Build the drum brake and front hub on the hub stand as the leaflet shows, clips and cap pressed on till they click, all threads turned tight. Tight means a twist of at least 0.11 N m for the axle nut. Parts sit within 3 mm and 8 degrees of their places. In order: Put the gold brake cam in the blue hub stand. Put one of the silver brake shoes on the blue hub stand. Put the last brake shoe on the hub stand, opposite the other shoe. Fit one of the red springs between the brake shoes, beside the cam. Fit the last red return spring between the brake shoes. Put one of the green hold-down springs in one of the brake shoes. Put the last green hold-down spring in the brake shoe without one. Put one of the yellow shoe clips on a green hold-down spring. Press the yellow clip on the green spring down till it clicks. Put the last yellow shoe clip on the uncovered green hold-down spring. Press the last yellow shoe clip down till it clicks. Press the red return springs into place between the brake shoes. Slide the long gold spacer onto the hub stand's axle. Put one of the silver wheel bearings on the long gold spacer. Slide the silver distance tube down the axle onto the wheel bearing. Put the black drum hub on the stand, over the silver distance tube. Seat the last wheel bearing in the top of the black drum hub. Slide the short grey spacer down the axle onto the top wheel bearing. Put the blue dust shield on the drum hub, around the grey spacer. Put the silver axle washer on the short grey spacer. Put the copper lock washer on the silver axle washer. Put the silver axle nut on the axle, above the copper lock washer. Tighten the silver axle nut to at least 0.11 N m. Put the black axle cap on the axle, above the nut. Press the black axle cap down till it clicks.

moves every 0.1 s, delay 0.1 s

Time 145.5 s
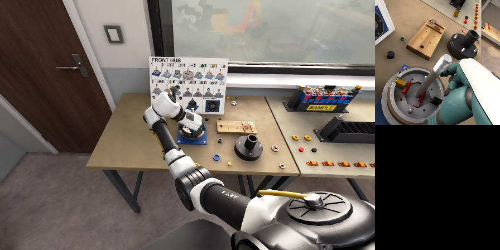C547 R506644381501598519600500495071t516488623i515604624m506544574r490540566l478539559e505615299 E473546

R499496499503499500500t499512501i500488501
R500494501507498500500t500513501
R500494503510498501500t500514500i500487500
R500495504511498501500t500505501i500497501
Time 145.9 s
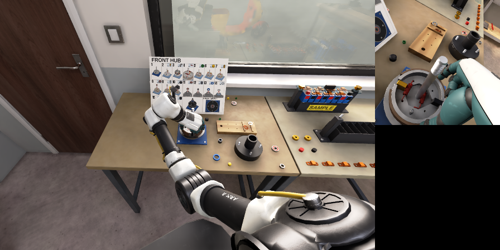C547 R506642382500596527600501498052t515501624i515592625m506544574r490540566l478539559e506617296 E473546

R500496503508499501500t500511501i500489501m500500498r500500498l501500499
R500497500504500500500t500513500i500488500m500500497r500500497l501501498
Rt500509499i500493499m500500501r500500501l500500501
Rt500508499i500492499m500500502
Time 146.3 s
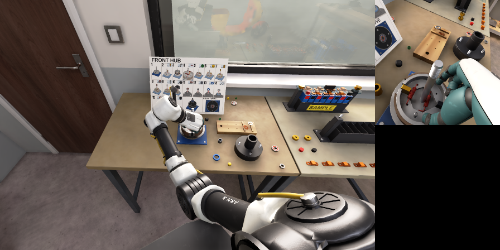C547 R506641383499594534600502498033t515514624i515580626m506544572r490540564l479539558e506619294 E473546

R499498499t500509500i500488500
Rt500510500i500488500
Rt500510500i500495500
Rt500502500i500495499
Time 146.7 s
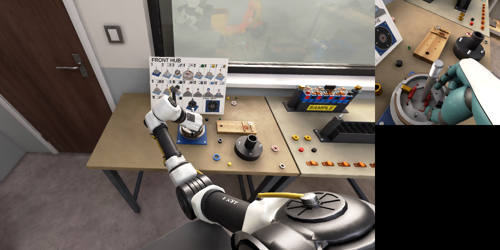C547 R506641383499594534600502498018t515524624i515569626m506544574r490540566l478539560e506619294 E473546

Rt501512497i502484496m500500498r500500498l501500498
Rt500501500i500498500m499500500r500500499l501500500
Rt501510498i501492498m500500499r500500498l500500499
Rt499497502i498507502m500500501r500500501l500500501
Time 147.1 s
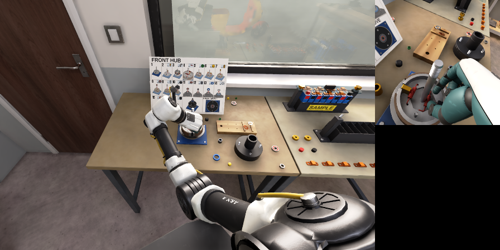C547 R506641383499594534600502498008t516530623i516561624m506544573r490540565l479539559e506619294 E473546

Rt499497501i499505501
hold
hold
hold
hold
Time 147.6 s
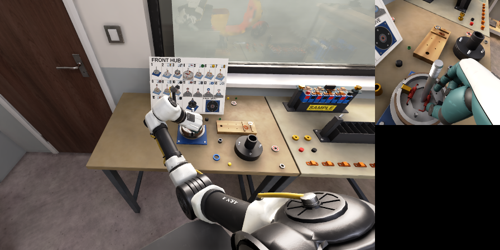C547 R506641383499594534600502498013t515527624i515566625m506544574r490540566l479539560e506619294 E473546

hold
R500504502500499499500
R500509504
R500509503
R500506501501500499500
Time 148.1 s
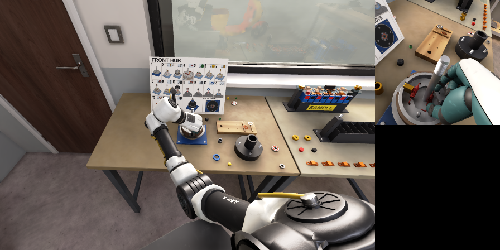C547 R506644384500594534600501499013t515527624i515566625m506544574r490540566l479539560e506618295 E473546

R500505500
R499504499
hold
R499502499
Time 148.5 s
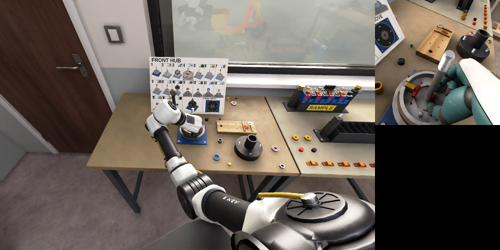C547 R506646385501594535600499499012t515527624i515566625m506544574r490540566l479539560e506619295 E473546

hold
Rt500505500i500497500
hold
Rt500505500i500497500
Rt500504500i500496500
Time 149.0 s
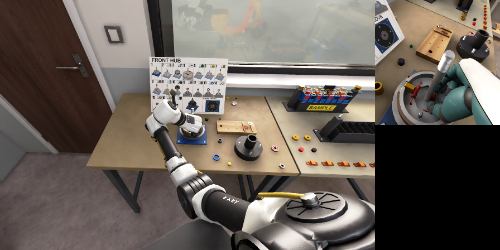C547 R506646385501594535600499499008t515531624i515565625m506544574r490540566l479539560e506619295 E473546

Rt500504500i500496500
Rt500504500i500495500
Rt499498500i500496500
Ri501495500
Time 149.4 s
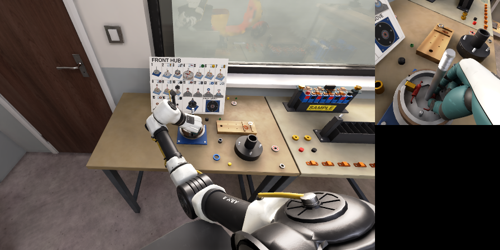C547 R506646385500594535600500499002t515535624i515561625m506544574r490540566l479539560e507619295 E473546

Ri501495500
Ri501495500
Rt500503500i500497499l500500499
Rt500506499i500495498m500500497r500500497l500500498
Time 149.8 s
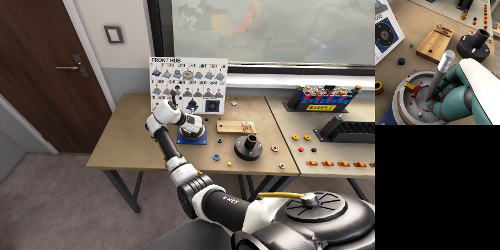C547 R506646385501594535600500499002t515533624i516556626m506544574r490540566l479539560e506619295 E473546

Rl501500497
Ri501495498m500500497r500500497
Rm500500497r500500497l501500497
Rm500500497r500500497
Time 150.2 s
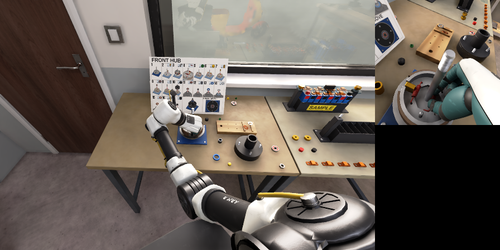C547 R506646385501594535600500499002t515534624i516558626m506544571r490540563l479539557e507619295 E473546

hold
Rm500500497r500501498l500501499
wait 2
R499500498
R499498498r499501500l500501499
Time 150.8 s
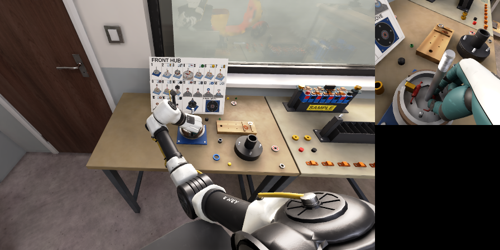C547 R506646385500594535600500499002t515534624i516558626m506544567r491541560l479540554e507619295 E473546

R499496498t500504499i500495499
R499495498m500500501
R499493498i501496499l500499501
R500492498r500500501
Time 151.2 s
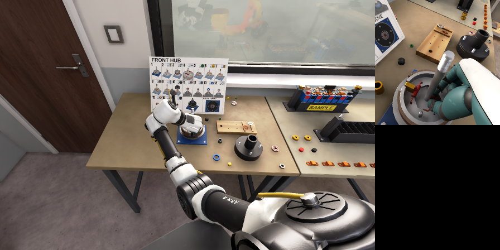C547 R506645385500594535600500499002t515534624i516558626m506544567r490542560l478541554e506619294 E473546

R500492498
R500493498
R499495498
hold
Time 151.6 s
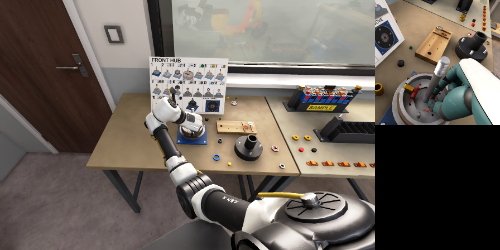C547 R506643384500594535600500499002t515534624i516557626m506544567r490541560l478540555e506618295 E473546

hold
R500498499
R500497499
R500493497
R500488495
R500486494
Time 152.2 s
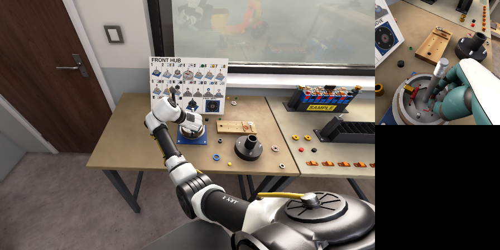C547 R506642384500594535600500499002t515534624i516557626m506544567r490541560l478540555e506618295 E473546

R502486495
R509488499499500500500
R518492503497501500500
R526495507497501500500
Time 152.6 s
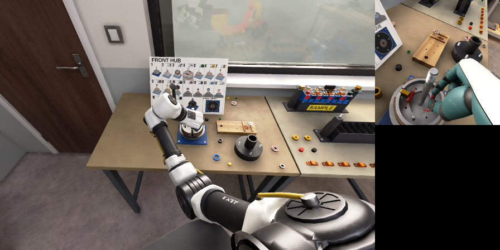C547 R508637383500594534600500499002t515534624i516557626m506544567r490541560l478540555e506618295 E473546

R529497509497501500500
R530498510496502500500
R530498510496502500500
R530498509496501500500
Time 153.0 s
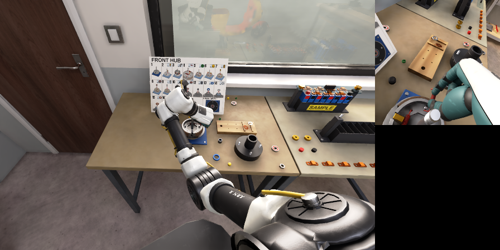C547 R521637387501596528600500497002t515534624i516557626m506544567r490541560l478540555e517617302 E473546

R530497509497501500500
R529498509497501500500
R530500509497501500500
R530502508496501500500
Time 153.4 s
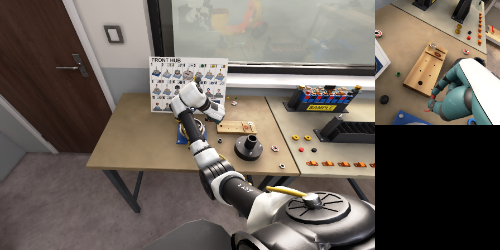C547 R532637391501597524600500496002t515534624i516557626m506544567r490541560l478540555e523616306 E473546

R530503508496501500500
R530505508497501500500
R530506507497502500500
R529506507497502500500
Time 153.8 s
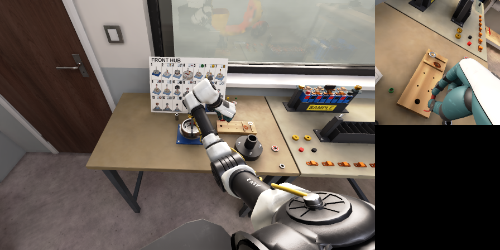C547 R545639395501598518600500494002t515534624i516557626m506544567r490541560l478540555e532614311 E473546

R529505507497501500500
R529506507497501500500
R529506507497501500500
R530506507497501500500
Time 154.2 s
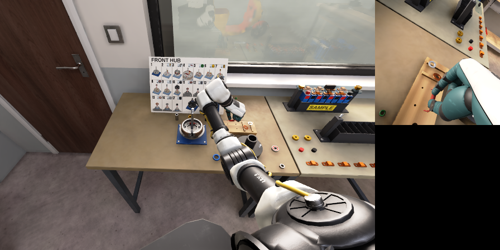C547 R558642398501599513600500492002t515534624i516557626m506544567r490541560l478540555e539610314 E473546

R529505507497501500500
R527505506497501500500
R522504505497501500500
R513502501
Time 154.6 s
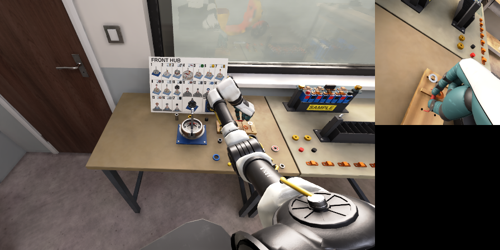C547 R571646402501600508600500490002t515534624i516557626m506544567r490541560l478540555e544604320 E473546

hold
hold
hold
R500502499499500500500
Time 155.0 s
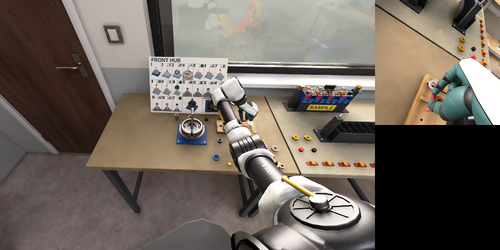C547 R573647402501600507599500490002t515534624i516557626m506544567r490541560l478540555e545604320 E473546

R500506499498500500500
R500506499498500500500
R500504499499500500500
R500502499
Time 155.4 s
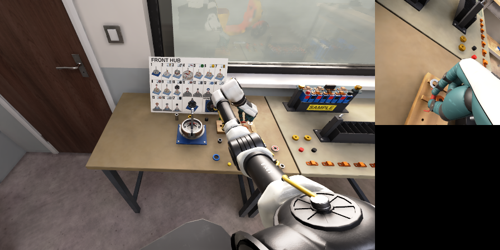C547 R573649402501600504599500490002t515534624i516557626m506544567r490541560l478540555e543602321 E473546

R499501498
R499500498500500500500
Rm500500501
Rt501501499i500499499m500500502r500499501l501500501
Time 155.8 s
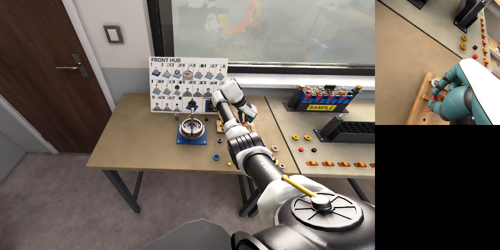C547 R573651402501600504599500490002t515534624i516558626m506544567r490541560l478540555e543602321 E473546

Rt500498500i499503500m500500502r500500502l501499503
Rt500495500i499506500m500500502r500500502l501499504
Ri499507500m500500502r500500502l500500504
Rt500495500i499507500m500500502r500500502l500500502
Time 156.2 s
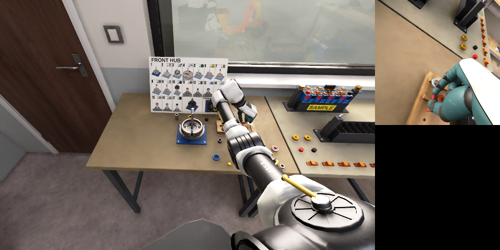C547 R573651402501600504599500490004t515533624i516559625m506544570r490541562l479539557e543602321 E473546

Rt500498500i499503500m500500502r500500502l500500501
R500497499i499500500m500500502r500500502
Rt500501500i500499500
Rm500500502r500499501
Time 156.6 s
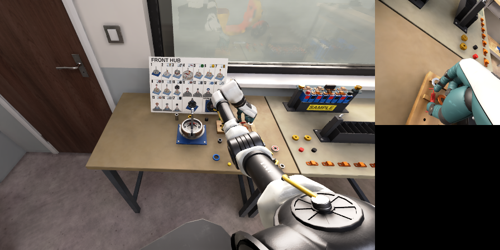C547 R573651402500600504599500490011t515529624i515565625m507544573r490541565l478539559e543602321 E473546

hold
hold
R499495498t500497500i500503500
R499492497
R497491495504500500500
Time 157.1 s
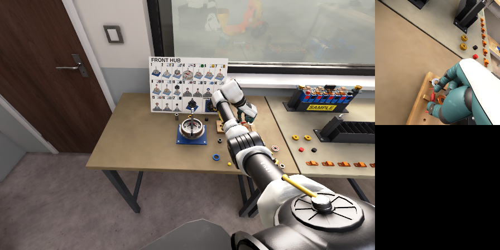C547 R573650402500600504599500490011t515529624i515565625m507544574r490540566l479539559e543602321 E473546

R495492492507500499500
R494493490509500499500
R494493490509500499500
R496495493506500500500
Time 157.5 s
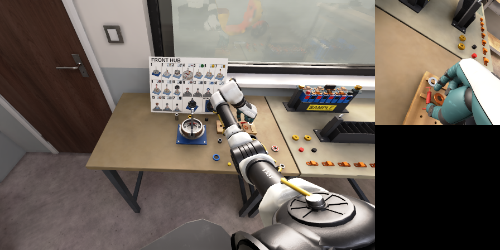C547 R572648400501599512599500490014t515526624i515567625m507544574r490540566l479539559e546608316 E473546

R498497497
hold
hold
R497500500502495500500
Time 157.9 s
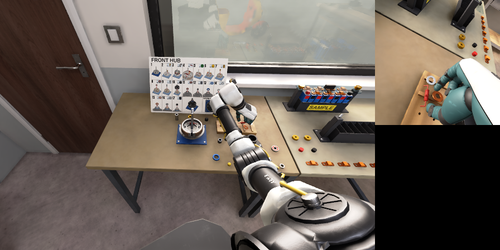C547 R571647399501598517599500490014t515526624i515567625m507544574r490540566l479539559e548611313 E473546

R495502500504490500500
R494504500505489500500
R495503500505490500500
R496502500503493500500
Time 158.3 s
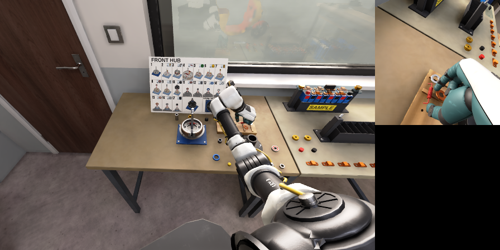C547 R569648400499598522600500501014t515526624i515567625m507544574r490540566l479539559e550614309 E473546

R498502500
R499502499
R499502499
R499500500
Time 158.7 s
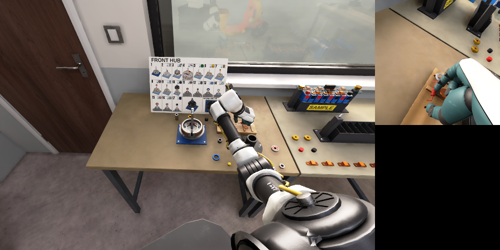C547 R568650400498597524600500507014t515526624i515567625m507544574r490540566l479539559e551615307 E473546

R499500501
R499500501
R499500501
R499500501
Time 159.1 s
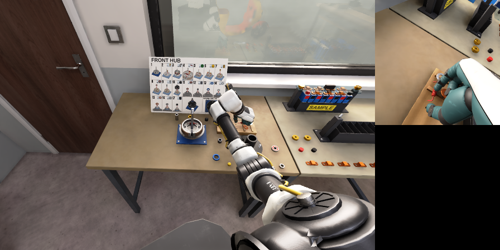C547 R568650401498597524600500507014t515526624i515567625m507544574r490540566l479539559e551615308 E473546

hold
Ri499501500
hold
hold
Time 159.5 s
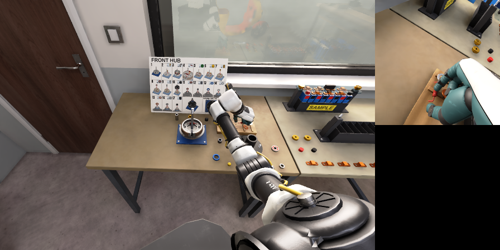C547 R568650402498597524600500507014t515527624i515567625m507544574r490540566l479539559e550615308 E473546

hold
R499500500
R499500501
R499500501i500501501
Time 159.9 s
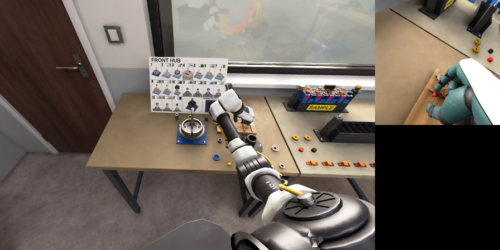C547 R568650402498597524600500507014t515526624i515567625m507544574r490540566l479539559e550615308 E473546

R499500501
hold
hold
hold
